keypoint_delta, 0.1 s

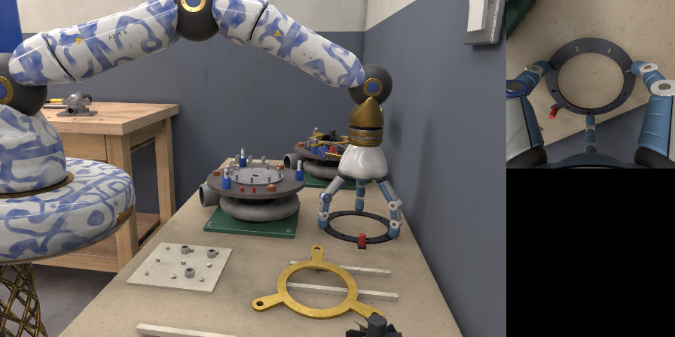R 204 301 684, 0 100 0, 97 0 23, 127, tips 0 -72 146, 62 36 146, -62 36 146. Base. Camera 317, 0 28 96, 100 -1 0

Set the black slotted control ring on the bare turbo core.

R500502500511499502489499497t500506500i495497500m505497500 B500500500
